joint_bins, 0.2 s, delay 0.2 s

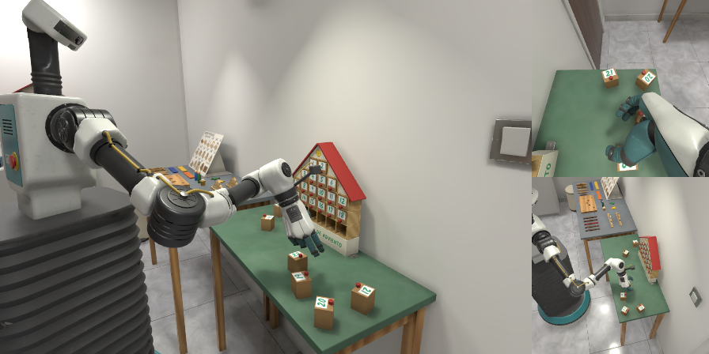R joints 1 62 103 35 -92 159, 420 -590 124, 59 -6 -81, -63 -66 -41, 52, tips 15 13 124, 23 80 125, 7 81 125, -10 41 65, -21 40 59. Torso joints 284. Base. Camera -272 -952 506, 77 59 -24, 61 -79 -2

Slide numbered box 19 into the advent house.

115 113 128 92 124 117 139 128 128 128 128 128 128 128 128 128 128 128 128 128 128 128 128 128 128 128
